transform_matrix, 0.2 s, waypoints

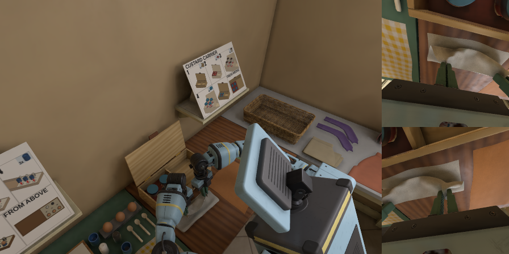R 516 8 75, -22 0 -97, 0 -100 0, 9. L 517 155 78, -23 0 -97, 0 -100 0, 2. Base. Camera 87 597 1141, 51 -57 -65, -74 -67 0
right matrix: 0.975 -0.002 -0.223 0.516 -0.001 -1.000 0.001 0.008 -0.223 0.000 -0.975 0.075; gripper: 0.009
left matrix: 0.974 0.003 -0.226 0.517 0.003 -1.000 -0.001 0.155 -0.226 0.001 -0.974 0.078; gripper: 0.002
base: 0.000 0.000 0.000

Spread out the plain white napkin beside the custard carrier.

right matrix: 0.948 0.000 -0.319 0.523 -0.002 -1.000 -0.006 0.006 -0.319 0.007 -0.948 0.064; gripper: 0.005
left matrix: 0.948 0.003 -0.318 0.523 0.003 -1.000 0.001 0.155 -0.318 -0.002 -0.948 0.066; gripper: 0.000
